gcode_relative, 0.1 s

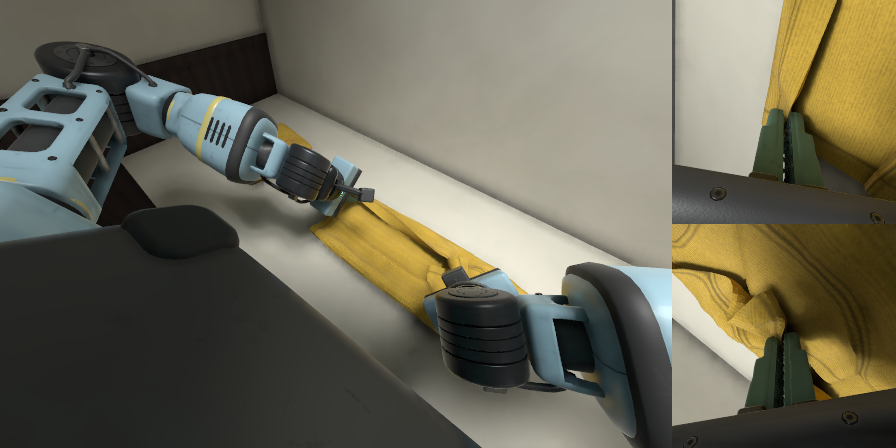R 462 -44 33, 67 -5 -74, -61 53 -59, 3. L 530 243 29, 66 -7 -75, -75 5 -66, 4. Base. Head 38 53. Camera 203 45 421, 48 37 -80, 61 -79 0

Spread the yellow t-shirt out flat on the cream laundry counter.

T1 G91 G1 X-3.4 Y0.8 Z0.1 A0.0 B0.0 C0.0 S2.1
T2 G91 G1 X-0.8 Y-0.6 Z-1.0 A0.0 B0.0 C0.0 S1.6
